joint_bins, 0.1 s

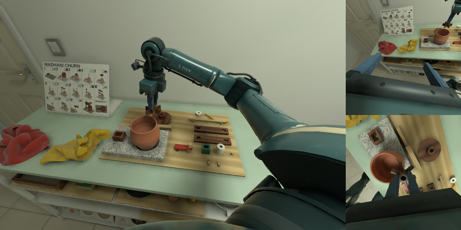R joints 78 40 -61 89 -102 104 8, 530 -221 210, 10 7 -99, 59 -81 1, 22. L joints -3 70 68 143 -75 90 -2, 305 307 403, 79 -34 -52, -56 -74 -37, 110. Torso joints 440. Base. Head -32 39. Camera 102 -46 520, 66 -42 -63, -54 -84 0

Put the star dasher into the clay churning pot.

127 124 127 132 129 127 125 0 128 128 128 128 128 128 128 255 128 128 128 128 128 128
